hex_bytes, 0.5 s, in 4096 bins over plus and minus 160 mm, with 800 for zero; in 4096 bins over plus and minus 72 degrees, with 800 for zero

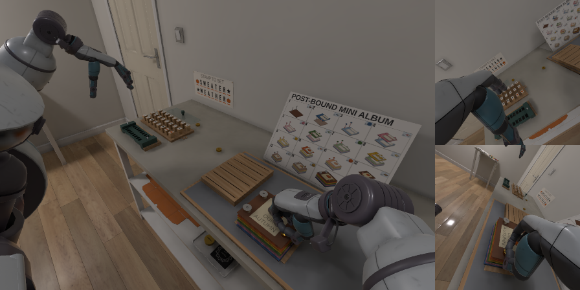R 161 494 334, -1 100 4, -47 -4 88, 0, tips 23 50 132, 29 63 133, 9 54 85. L -424 270 823, 0 100 0, -76 0 -65, 119, tips 21 14 152, 30 -130 154, 6 -130 154. Base. Camera 1353, -2 55 83, 100 3 0

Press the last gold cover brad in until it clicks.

7F87FC847800800800FEF8008008008008008008008087CC800800800800800800000800800800800800800800800800800800800
